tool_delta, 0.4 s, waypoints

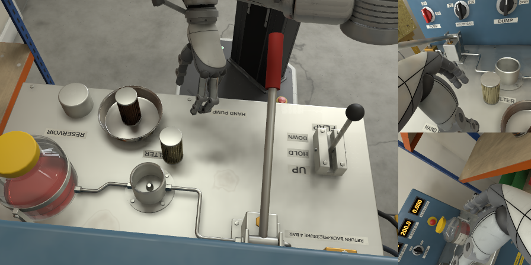R -381 534 748, 53 6 -84, -83 25 -50, 104, tips 9 -10 133, 25 112 135, 7 113 135, -11 113 131. L -17 663 481, -31 92 -22, -50 3 86, 69, tips 12 -8 134, 25 -93 136, 7 -93 135, -11 -44 71. Camera 1612, 1 86 50, 100 -1 0

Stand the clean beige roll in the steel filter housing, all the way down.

R500500501500500500500 L545451527503502493498t500498500i500500500m500502500r500500499
